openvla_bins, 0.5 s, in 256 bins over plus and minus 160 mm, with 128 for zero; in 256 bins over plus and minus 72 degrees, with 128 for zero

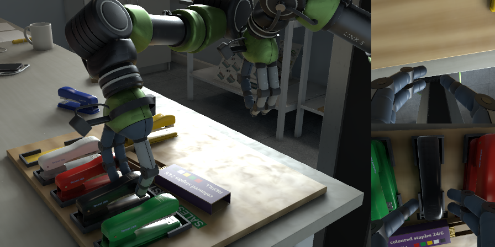R -87 88 678, -3 90 44, -64 -36 68, 42, tips 0 -30 145, 12 29 146, -12 29 147. L 134 -38 840, 0 92 40, -37 -37 85, 20, tips 0 19 145, 12 -18 147, -12 -18 147. Camera 1160, -1 -92 -40

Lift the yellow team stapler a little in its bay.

119 93 125 127 132 129 84 128 128 128 128 128 128 128 128 128 114 132 122 127 155 156 40 128 128 128 128 128 128 128 128 128
